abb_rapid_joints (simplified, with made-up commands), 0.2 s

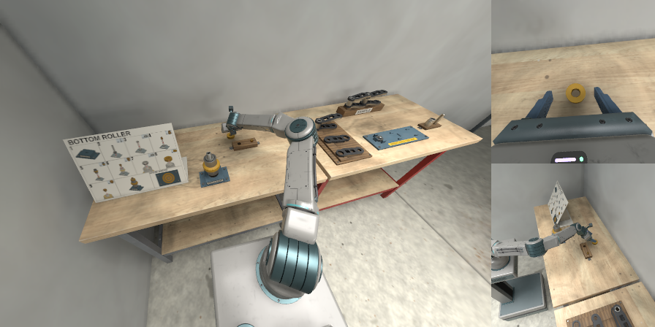R joints 31 73 65 78 75 -41 60, 825 38 73, 68 4 -73, 5 -100 0, 81. Torso joints 540. Base. Camera 0 132 699, 64 -15 -75, -23 -97 0
MoveAbsJ [30.8,72.7,65.3,78.4,74.6,-40.6,60.1], v10, fine, tool0;
g_MoveTo 80.7;
Set_torso [540.1];
Set_base [0.0,0.0,0.0];

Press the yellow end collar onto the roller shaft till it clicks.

MoveAbsJ [30.6,73.6,65.7,77.4,74.2,-40.7,59.5], v30, fine, tool0;
Set_torso [541.0];
